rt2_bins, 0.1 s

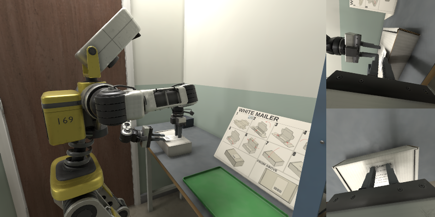R 501 31 78, 1 0 -100, -21 -98 0, 30. L 388 38 87, 96 -21 -21, -20 4 -98, 12. Base. Camera -81 -677 455, 54 81 -23, 83 -56 -1

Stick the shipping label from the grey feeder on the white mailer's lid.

0 128 128 129 128 128 128 185 122 132 130 128 128 128 227 128 128 128
